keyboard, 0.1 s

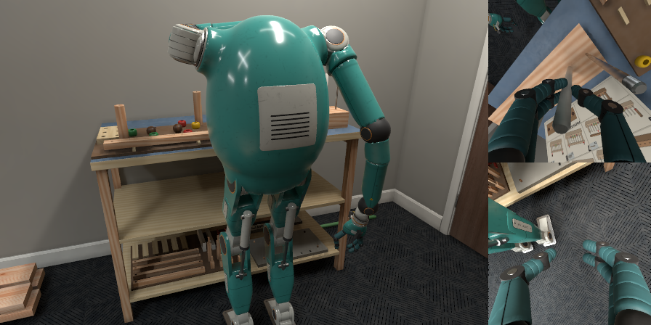R 396 824 1136, -22 94 25, 98 21 6, 39, tips 0 -29 145, 12 28 147, -12 28 147. L 75 224 1495, 4 100 0, -88 4 47, 4, tips 0 10 145, 12 -11 146, -12 -12 146. Base. Camera 1237, 0 37 93, 100 1 0

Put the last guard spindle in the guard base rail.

L> f2 x4
